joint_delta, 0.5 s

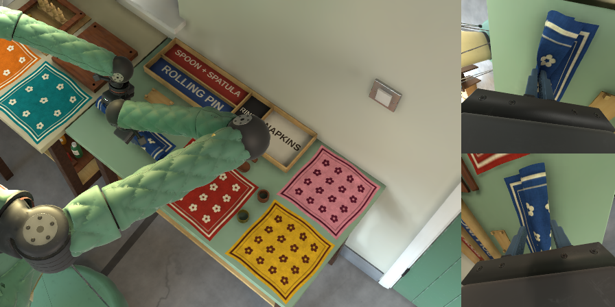R joints 90 37 -122 122 56 -68 21, 618 -117 64, 24 -6 -97, -94 25 -25, 48. L joints 84 23 -113 96 97 -75 -35, 666 8 42, -31 8 -95, 92 -25 -32, 5. Torso joints 735. Base. Camera -160 -813 1809, 43 19 -88, 42 -91 0

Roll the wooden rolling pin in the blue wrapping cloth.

R478465462541278381640500 L470455507383651361414495 T497 B500500500
